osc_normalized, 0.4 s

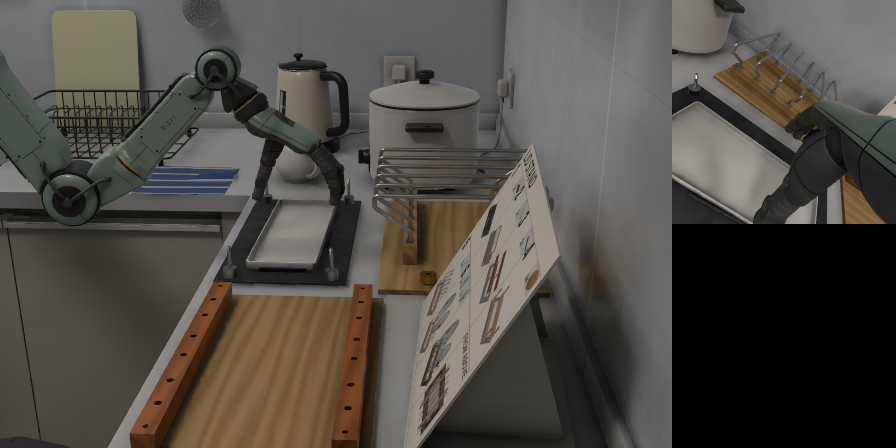R 674 -84 100, 1 0 -100, 96 -28 1, 115, tips 19 -15 147, 27 128 148, 5 128 149, -16 127 145. Base. Camera 467 -1538 583, 18 92 -35, 98 -19 -1

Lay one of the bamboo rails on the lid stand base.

[-0.003, -0.568, -0.007, -0.008, -0.036, 0.001, -0.61, 0.000, 0.071, 0.001, -0.001, -0.082, 0.003, 0.001, -0.084, 0.001, 0.003, -0.083, -0.002, 0.000, 0.000, 0.000]
